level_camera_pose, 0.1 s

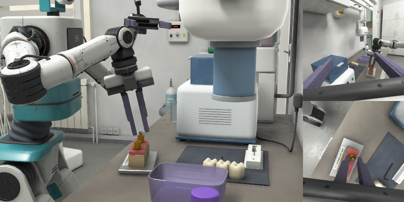R -35 270 1091, 20 98 6, 97 -21 15, 24. L 1 -26 1537, 28 7 -96, -96 -7 -28, 128. Base. Camera 1203, 0 17 99, 100 1 0
R491568523520598506597479515024 L500493634528507404404493472128 B500500500

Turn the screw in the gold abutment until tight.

R491568523515599505582485556024
